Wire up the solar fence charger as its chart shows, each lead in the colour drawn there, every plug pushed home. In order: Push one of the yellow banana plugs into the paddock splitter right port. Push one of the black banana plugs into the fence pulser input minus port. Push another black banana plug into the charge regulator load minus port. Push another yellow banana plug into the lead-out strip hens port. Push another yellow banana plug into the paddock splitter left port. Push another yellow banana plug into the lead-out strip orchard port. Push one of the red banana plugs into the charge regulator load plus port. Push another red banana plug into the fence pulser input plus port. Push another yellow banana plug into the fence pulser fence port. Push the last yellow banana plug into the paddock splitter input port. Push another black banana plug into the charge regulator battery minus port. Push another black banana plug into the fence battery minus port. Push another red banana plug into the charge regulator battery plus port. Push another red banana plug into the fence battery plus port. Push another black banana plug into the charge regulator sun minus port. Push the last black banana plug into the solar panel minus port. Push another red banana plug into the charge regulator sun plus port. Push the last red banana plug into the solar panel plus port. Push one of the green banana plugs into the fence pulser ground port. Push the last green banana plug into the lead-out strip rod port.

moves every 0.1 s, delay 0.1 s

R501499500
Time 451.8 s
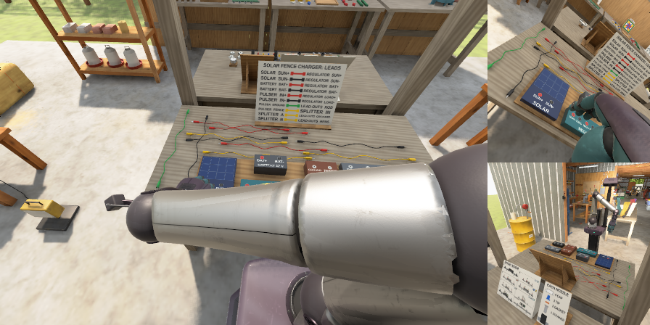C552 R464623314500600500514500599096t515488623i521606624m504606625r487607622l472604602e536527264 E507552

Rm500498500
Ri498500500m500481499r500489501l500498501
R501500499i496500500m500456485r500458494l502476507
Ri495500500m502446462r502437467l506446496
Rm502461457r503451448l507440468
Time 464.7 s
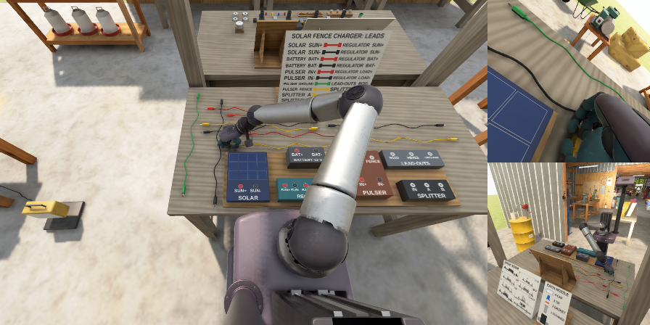C562 R483698380500600500400500503003t518534607i518560608m506544574r490540566l479539560e572595345 E500562

R501499507
hold
hold
hold
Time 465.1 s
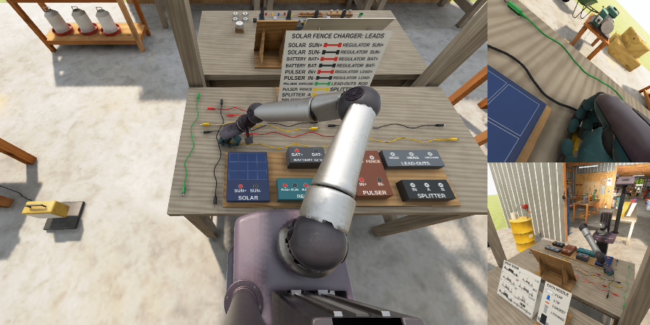C562 R483698382500600500400500503003t518534607i518560608m506544574r490540566l479539560e572596345 E500562

hold
R500491498t500493501i499507500
R499481497500501501500
R498469495500507505500t500495500
R496461494501515510500
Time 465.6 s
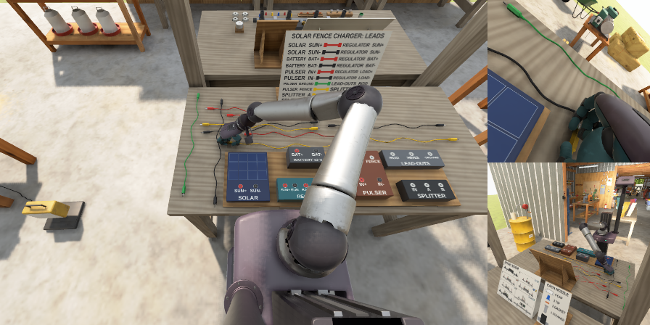C562 R482694382499600501400499504012t518528607i517566608m506544574r490540566l479539560e573592344 E500562

R495457493503524516500
R492457492505531519500
R490462491506536519500
R488467490506538516500
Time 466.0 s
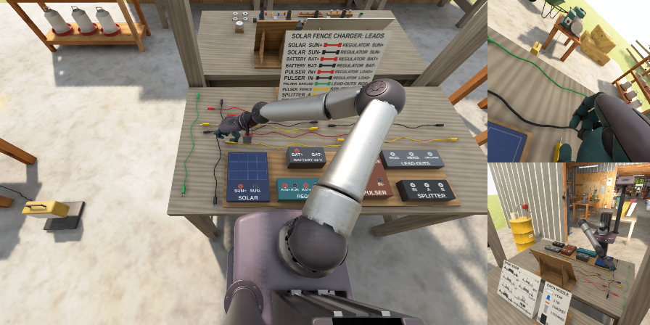C562 R479680380482598507407481531013t518527607i517567608m506544574r490540566l479539560e578580337 E500562

R485472490506539512500
R482477490505539507500e424441494
R481483491503538502500e414451494
R480490492499535498500e414463492
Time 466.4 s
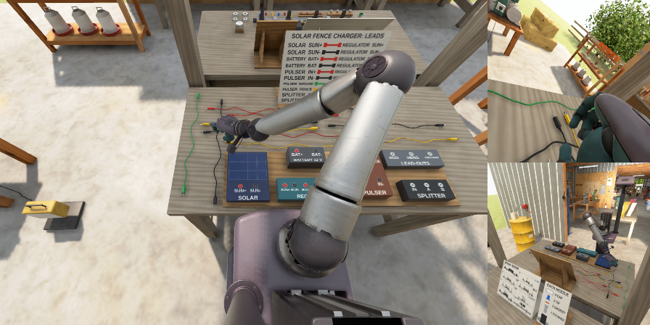C562 R473670378476594522433467567013t518527607i517567608m506544574r490540566l479539560e557560335 E500562

R480497492496533495500e417473490
R478503492492531494500
R478510491489530494500
R477516492486529494500
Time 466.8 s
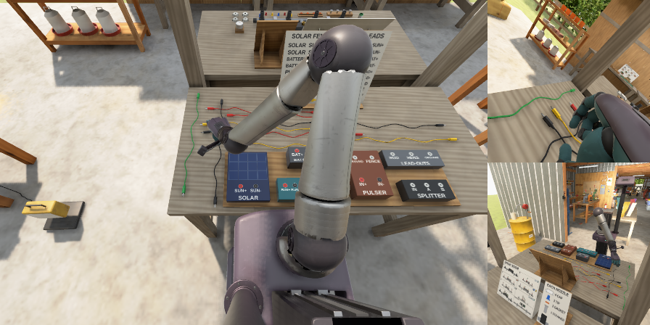C562 R468670376489597524463474589013t518527607i517567608m506544574r490540566l479539560e531553332 E500562

R478524492484528495500
R479530492483526496500e461523510
R483529493485520498500e473525513
R488523494489514499500e482522512
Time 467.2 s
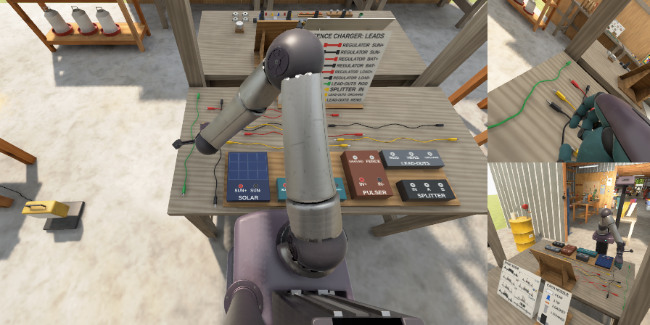C562 R461678373499600507493493599013t518527607i517567608m506544574r490540566l479539560e517559334 E500562

R493513496494508500500
hold
hold
hold
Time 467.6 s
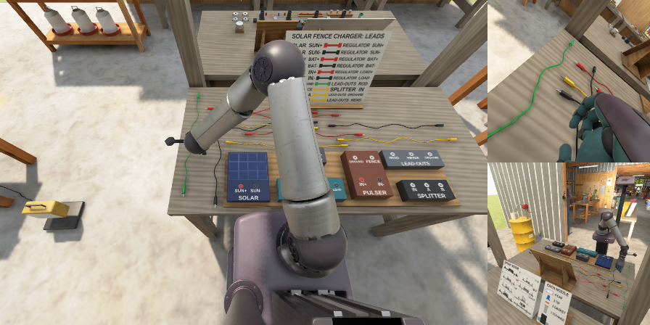C562 R458684372500600500502500600013t518527607i517567608m506544574r490540566l479539560e515562336 E500562

hold
B501496500
B505486500
B511471500
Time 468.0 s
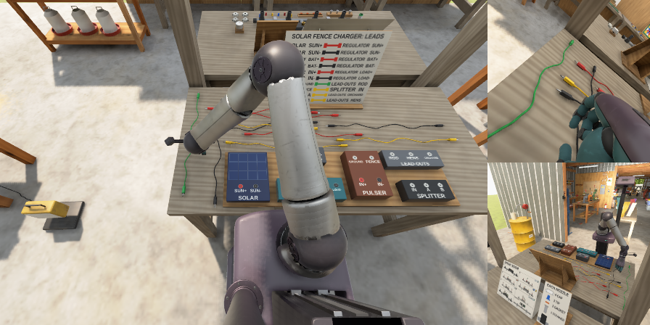C562 R459684372501600500502500600013t518527607i517567608m506544574r490540566l479539560e516562336 E500562

B516458500
B519450500
B520447500
B519451500
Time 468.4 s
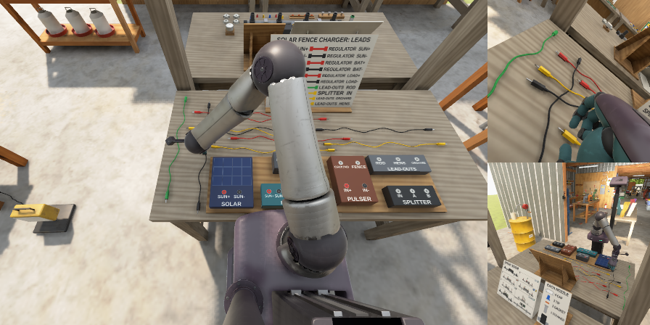C562 R459683372500600500502500600013t518527607i517567608m506544574r490540566l479539560e515562336 E500562

B516459500
B511472500
B505487501
hold
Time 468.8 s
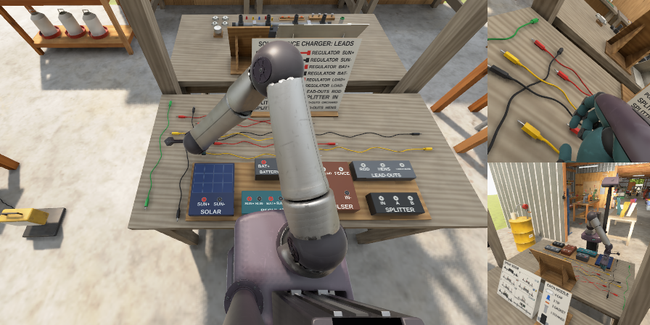C562 R457684371500600500502500600013t518527607i517567608m506544574r490540566l479539560e513562335 E500562

hold
hold
hold
hold
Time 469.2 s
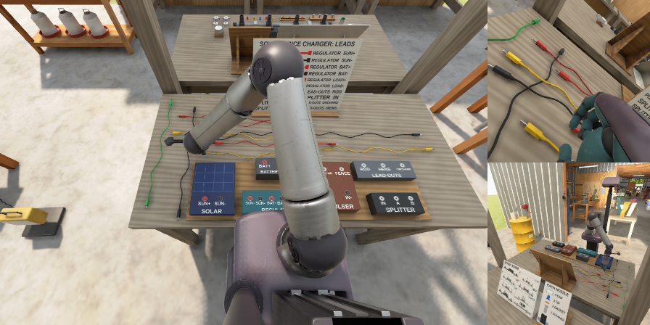C562 R458684372500600500502500600013t518527607i517567608m506544574r490540566l479539560e515562336 E500562

hold
hold
R496502499500501500500
R491506499500502500500
R483514499500505500500
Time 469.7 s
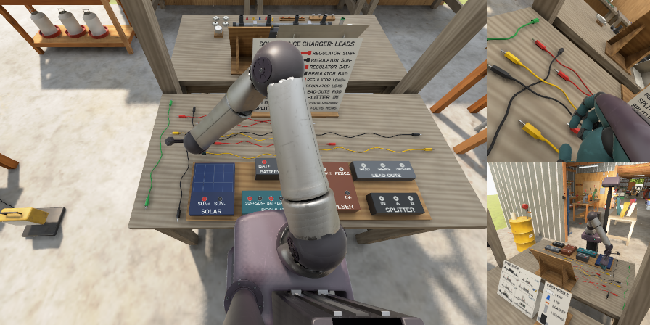C562 R457684372500600500503500600013t518527607i517567608m506544574r490540566l479539560e513563336 E500562

R478522499500507500500
R479529499500507500500
R486532499
R493526499
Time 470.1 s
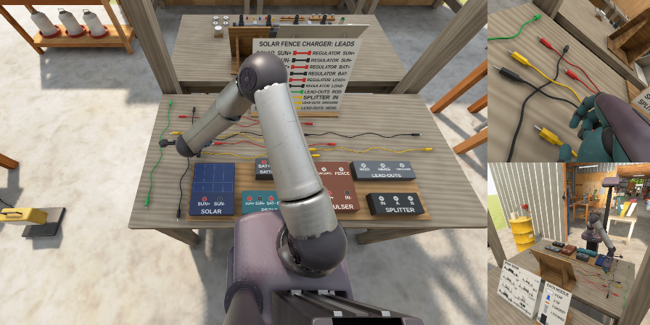C562 R451692372500600499510501599013t518527607i517567608m506544574r490540566l479539560e506573339 E500562

R498518499501501501500
R500509499
hold
hold
